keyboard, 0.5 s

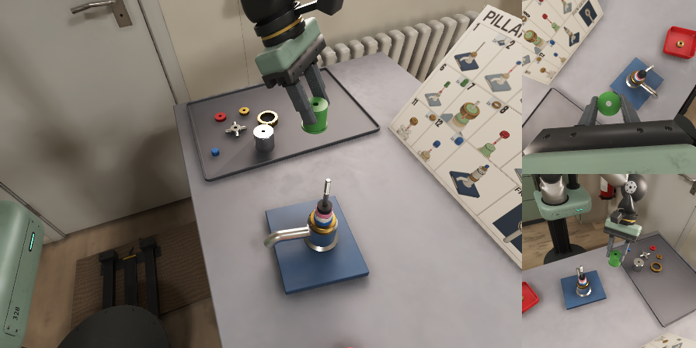R 62 305 390, 37 90 -23, -53 0 -85, 38. Base. Camera 530, -7 76 64, 100 9 0

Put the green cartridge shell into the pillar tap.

> d5 r26 s99 x10
